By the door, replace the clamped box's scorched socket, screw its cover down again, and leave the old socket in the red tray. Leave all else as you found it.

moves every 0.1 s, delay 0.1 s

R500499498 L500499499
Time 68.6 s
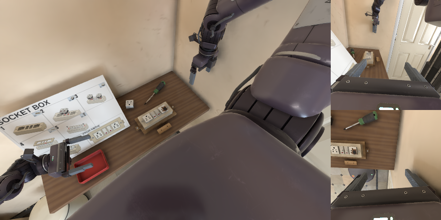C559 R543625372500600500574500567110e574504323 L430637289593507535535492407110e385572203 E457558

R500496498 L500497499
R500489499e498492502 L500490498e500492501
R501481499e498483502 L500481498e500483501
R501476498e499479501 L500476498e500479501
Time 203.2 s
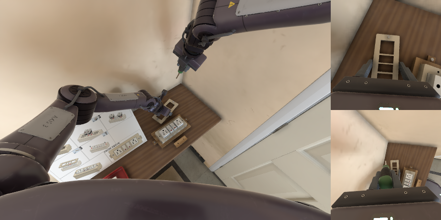C557 R520604373489589544577536447029e574508291 L502691373530587539580500439077e439581306 E504557

hold
L500499498500500500497
hold
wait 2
L500494499500500500497
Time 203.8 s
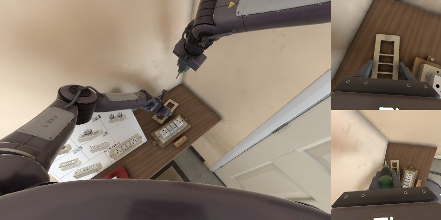C557 R520604373489589544577536447029e574508291 L502691373530587539580500440075e438581306 E504557

L500489499
L499480499
L500474498
L500468496500501499500
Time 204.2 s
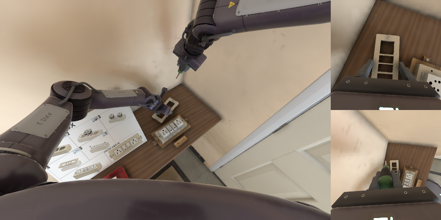C557 R520604372489589544577536447029e574508291 L502686373529587539580500440075e436578307 E504557

L501468491500502500500
L504473481500504500500e487481503
L508481470500507500500
L510490457500509500500
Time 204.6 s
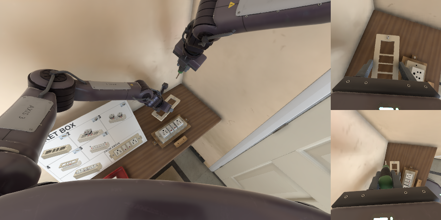C557 R520604372489589544577536447029e574509291 L503674367532587538577500436075e428570309 E504557

L511496449500511500500
L511501450500512500500
L510504457500510500500
L508507467500507500500
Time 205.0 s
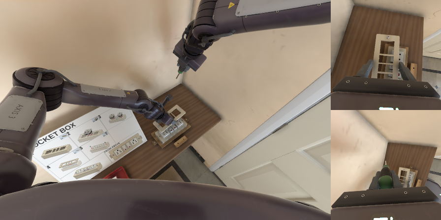C557 R520604373489589544577536447029e574509292 L508673347537587532565500424075e422568308 E504557

L506508478500505500500
L503507489
L501505496
L500503499
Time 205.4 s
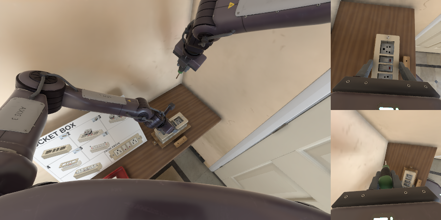C557 R520604373489589544577536447029e574509292 L510676339539587530561500421075e422570308 E504557

hold
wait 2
L500500498
L500501498500500499500
L500503498
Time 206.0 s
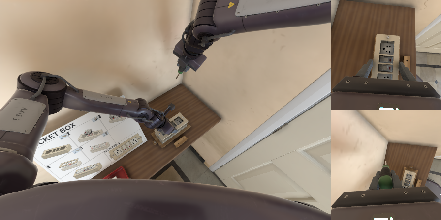C557 R520604373489589544577536447029e574509292 L510677339539587530561500421075e422570308 E504557

L500504499
L501505499
L500505499
L499505499
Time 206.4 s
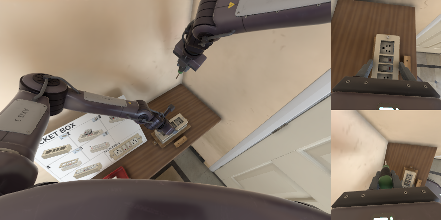C557 R520604373489589544577536447029e574509291 L510679339540587530561500421075e423572307 E504557

L500504499
L500504498
L500505498
L500505499
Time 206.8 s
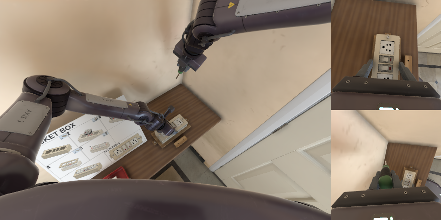C557 R520604373489589544577536447029e574509291 L510681339540587530561500421075e423573307 E504557

L500503499
L500502499
hold
hold
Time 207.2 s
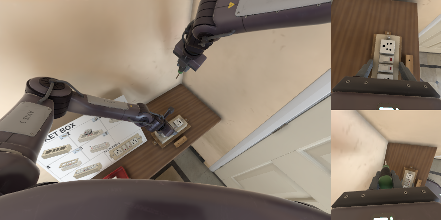C557 R520604373489589544577536447029e574509292 L510683339540587530561500421075e424574307 E504557

hold
hold
hold
L500500499500500500514
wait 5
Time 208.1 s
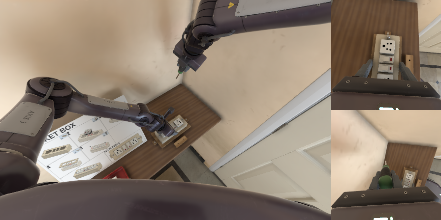C557 R520604373489589544577536447029e574509292 L510683339540587530561500421085e424574307 E504557

L500498499
L500494499
L500489498e500492503
L499484496
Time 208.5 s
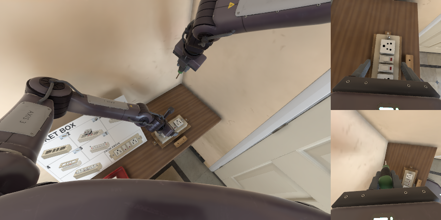C557 R520604373489589544577536447029e574509291 L510683339540587530561500421089e424574307 E504557

L498482492501502499500
L494486482501504498500
R499499497 L490493471501506498497
R498502495499500500500 L486500461502508497500e474505487
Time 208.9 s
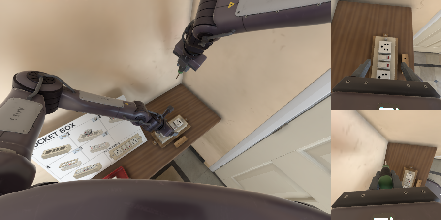C557 R520604373489589544577536447029e574509291 L508676335542586530558500419089e419569307 E504557

R494506491498500499500 L482505454503510496500e467513479
R488513484496499498500 L478503451503510495500e461513472
R483520477493499498500 L476496452503510495497e458509467
R477529469491499497500 L474490453503510495500e455505460
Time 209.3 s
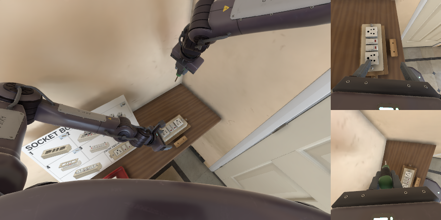C557 R517607369490591541577533446029e572509293 L500677317550582527547500412086e404572298 E504557

R475534463490498497500 L473485455504510495497e457498457
R474534460488498497500 L474484458504509495500e463492458
R475533458488498497500 L477485463503508496497e470490461
R476532456488498496500 L484489472502507497500
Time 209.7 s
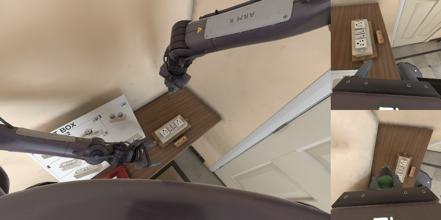C557 R507621355493596526580521444029e563515297 L489671298560577523534502406080e386572280 E504557

R479530453488498496500 L490492481502505498497
R483524458488498497500 L495496490
R488519462490498498500 L499499495500501500497
R492513472493498499500
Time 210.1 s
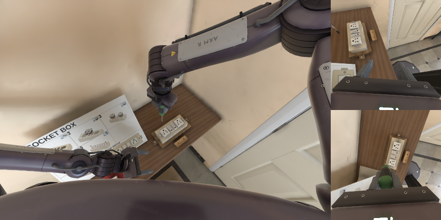C557 R497634336499600508582506444029e553522301 L483667289564574521527504404074e380568271 E504557

R495508482495499499500 L501500499500500500497
R498503490
L501499499500500500497
L501499499
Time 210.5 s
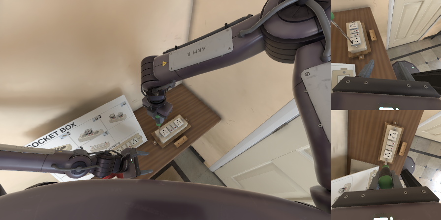C557 R494639327500600500583500445029e550525302 L483667289564574520527503404068e380568271 E504557

L501499499500500500497
hold
L501500499500500501497
hold
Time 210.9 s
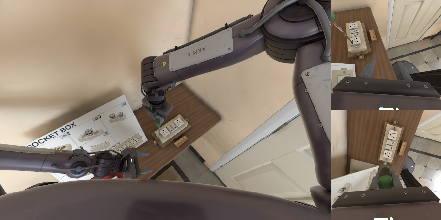C557 R494639327500600500583500445029e550525302 L483667289564574520526503404062e380568271 E504557

L501499499500500500497
hold
L501500499500500500497
R501501498
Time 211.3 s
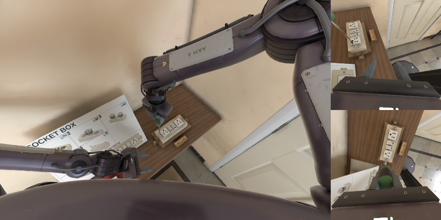C557 R494639327500600500583500445029e550525302 L483667289564575520526503404056e380568271 E504557

R502504499
R502508499
R502510499
R502509498
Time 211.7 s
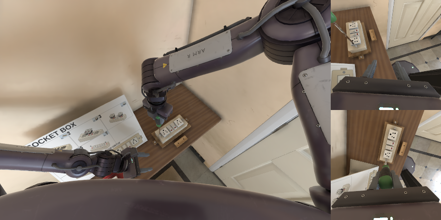C557 R494641327500600500583500445029e550526302 L483668289564575520526503404053e380568271 E504557

R502507498 L501499499501500500497
R501504499
R501502499
R501501499
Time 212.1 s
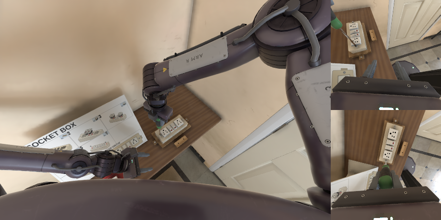C557 R494644327500600500583500445029e549528303 L483667289564574520526504404053e380568271 E504557

hold
hold
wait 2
R501501498501524500500
R501501498501549500500
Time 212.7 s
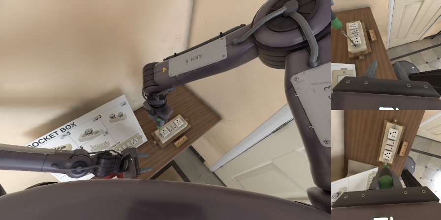C557 R494644328500600499583500445029e549528303 L483667289564574520526504404050e380568271 E504557

R502501498501558501500
R502501500500559501500
R502501499500559501500
R502501499500559501500
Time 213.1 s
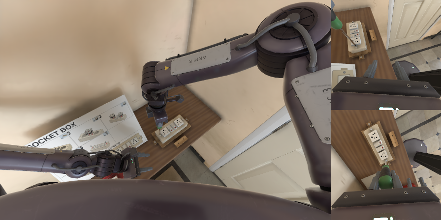C557 R494644327500600500519500402029e554536305 L483667289564574520526504404050e380568271 E504557

R501501499500558500500
R501501499500559500500
R501501499500559500500
R502501499500559501500e504512501 Le500500500
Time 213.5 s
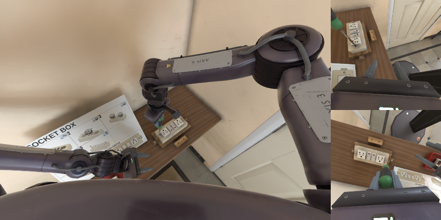C557 R494644327500600500436500423029e558544306 L483667289564574520526504404050e380568271 E504557

R502501497501559501500e502507500 Le500500500
R502501497501559501500e500502500 Le500500501
R500501499500559500500e497500501
R500501500499559500500e497503501
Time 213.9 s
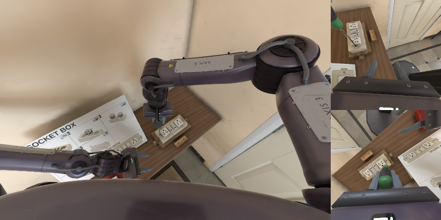C557 R494644327500600501400500501029e559547306 L483667289564574520526504404050e380568271 E504557

R502501498500558501500e499501500 Le500500500
R502501499500559501500e501503500 Le500500500
R501501499500559501500e499502500 Le500500500
R500501499500559500500e497500501
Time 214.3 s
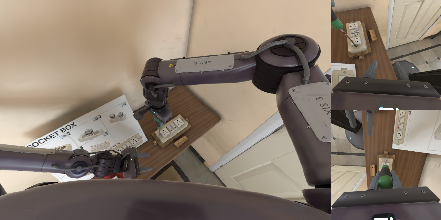C557 R494645327500600500437500578029e559548306 L483668289564574520526504404050e380569271 E504557

R500501499500558500500e499503501
R502501499500558501500e500501500 Le500501500
R501501498501559501500e500499500 Le500500500
R501501498501555501500e499500500 Le501500501
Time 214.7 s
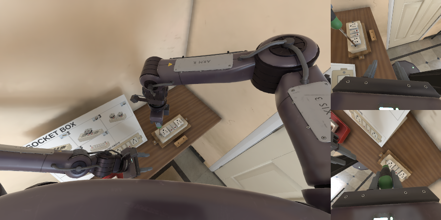C557 R494644327500600500520500598029e559547306 L483667289564574520526504404050e380568271 E504557

R500501500500534500500
R500501500500512500500
hold
R502501498501500501500
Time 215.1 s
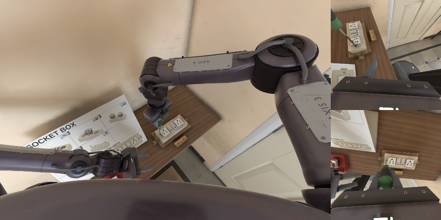C557 R494644328500600500566500575029e558547306 L483667289564574520526504404050e380569271 E504557

hold
hold
R501498499
R500495500500496500500
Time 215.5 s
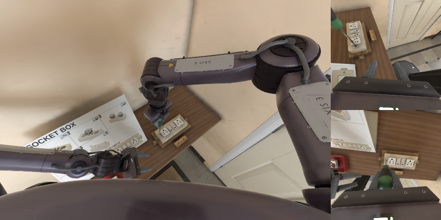C557 R494644327500600500567500574029e559547306 L483667289564574520526504404050e380569271 E504557

R500494500500476500500
R501496499500455500500e493484499 L500499498
R501499498500446500500e494483499
R501499497501444500500
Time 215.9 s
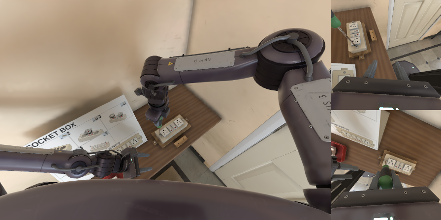C557 R494643327500600500537500593029e558543306 L483667289564574520526504404050e379568270 E504557

R501499497501444500500e492484498
R502499499500444500500
R502499499500444500500e487481496
R501499499500444500500
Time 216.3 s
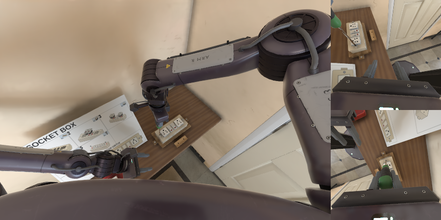C557 R494643327500600500454500589029e555536305 L483667289564574520526504404050e380568270 E504557

R500498499500444500500
R501499499500444500500
R502499498501444500500e494494498
R501499498501444500500e499500500
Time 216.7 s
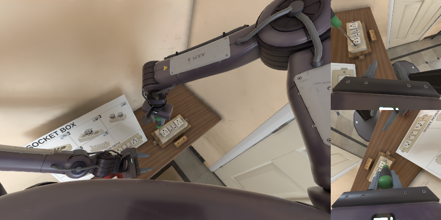C557 R494643327500600500403500524029e550528303 L483667289564574520526504404050e380568270 E504557

R501499499500444500500e500503501
R501499499500444500500e499501500
R501499499500443500500e499501500
R501499499500443500500e498501500
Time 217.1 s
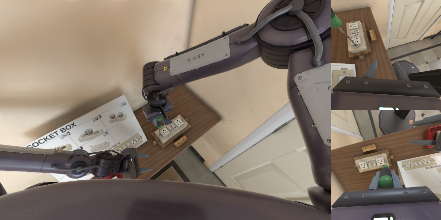C557 R494643327500600501418500443029e550528303 L483667289564574520526504404050e380569270 E504557

R501499499500444500500e498501500
R501499499500444500500e500503501
R501499499500444500500e499503501
R501499499500444500500e498500500
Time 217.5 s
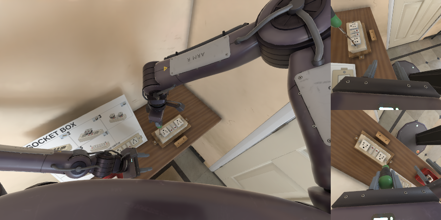C557 R494643327500600500490500400029e551528303 L483667289564574520526504404050e380568270 E504557

R501499499500443500500e497499499
R501500499500447500500e499502500
R501503499500467500500
R501505499500493500500
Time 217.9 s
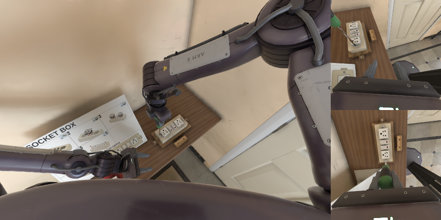C557 R494643327500600500567500426029e550528303 L483667289564574520526504404050e380568270 E504557

R502504499500522500500
R501501498501545500500
R501501498501555500500
R503501499500557501500
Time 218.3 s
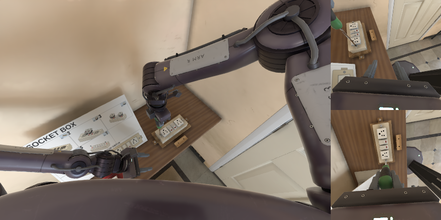C557 R494644327500600500547500412029e552532304 L483667289564574520526504404050e380568270 E504557

R502501499500557501500
R501501499500557500500
R501501499500558500500e504516502
R501501499500558500500
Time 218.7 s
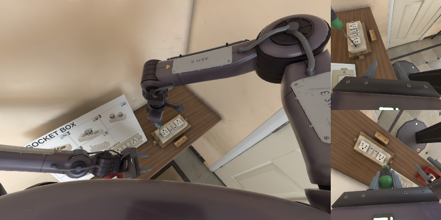C557 R494644327500600500465500406029e556540306 L483667289564574520526504404050e379568270 E504557

R501501499500558500500
R503501498500557501500
R502501499500557501500e504508501
R501501498500557500500e498502501
